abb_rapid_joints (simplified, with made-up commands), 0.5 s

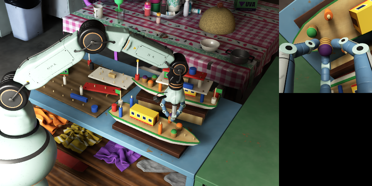R joints 51 46 68 4 63 -84, 390 -486 154, -1 0 -100, 85 53 -1, 24, tips 0 -20 146, 17 10 146, -17 10 146. Torso joints 310. Base. Camera -726 -1010 1124, 70 43 -57, 54 -84 3
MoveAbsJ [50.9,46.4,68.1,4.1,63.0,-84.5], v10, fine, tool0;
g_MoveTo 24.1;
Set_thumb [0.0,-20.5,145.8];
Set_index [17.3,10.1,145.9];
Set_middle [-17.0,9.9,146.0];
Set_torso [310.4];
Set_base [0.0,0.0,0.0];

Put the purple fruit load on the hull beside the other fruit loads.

MoveAbsJ [54.3,59.0,49.6,4.3,68.4,-86.3], v200, fine, tool0;
g_MoveTo 9.6;
Set_thumb [0.0,-13.9,143.0];
Set_index [8.4,5.1,141.9];
Set_middle [-7.2,4.0,141.3];
